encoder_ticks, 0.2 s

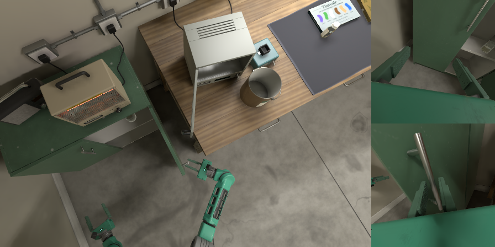R joints 57 -23 31 72 124 -113 117, 393 -398 220, 81 59 -5, 59 -81 0, 25. L joints -14 -21 -24 120 90 22 84, 432 207 145, 96 9 -28, 10 -100 0, 104. Torso joints 266. Base. Camera 399 -392 1435, 15 -10 -98, -53 -85 0
2695,1788,2401,2864,3455,765,3377,25,1885,1807,1780,3410,3075,2301,3002,104,266,0,0,2048

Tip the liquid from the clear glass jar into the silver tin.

2700,1788,2402,2864,3457,759,3380,27,1885,1806,1780,3410,3075,2301,3002,104,266,0,0,2048
